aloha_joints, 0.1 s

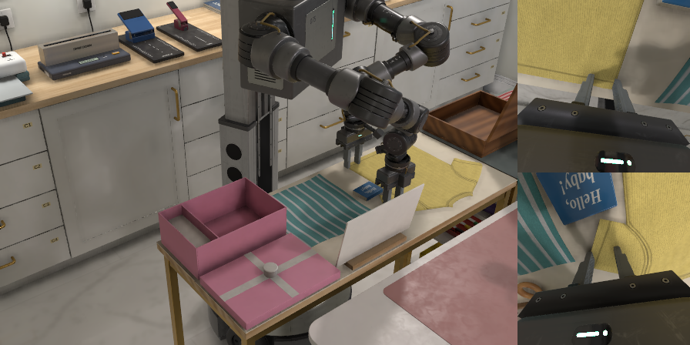R joints 86 18 -119 105 -61 -12 18, 448 -152 15, 0 0 -100, 40 92 0, 36. L joints 82 -15 -121 119 -68 -21 18, 260 0 14, 1 0 -100, -40 -92 -1, 34. Torso joints 770. Base. Camera 859 -1616 1053, -43 73 -54, 87 50 -1
[1.429, -0.253, -2.117, 2.077, -1.186, -0.365, 0.313, 0.31, 1.500, 0.322, -2.082, 1.833, -1.071, -0.201, 0.322, 0.33, 0.770, 0.000, 0.000, 0.000]

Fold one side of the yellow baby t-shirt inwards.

[1.424, -0.243, -2.121, 2.079, -1.178, -0.376, 0.302, 0.28, 1.495, 0.326, -2.081, 1.831, -1.061, -0.206, 0.314, 0.30, 0.770, 0.000, 0.000, 0.000]
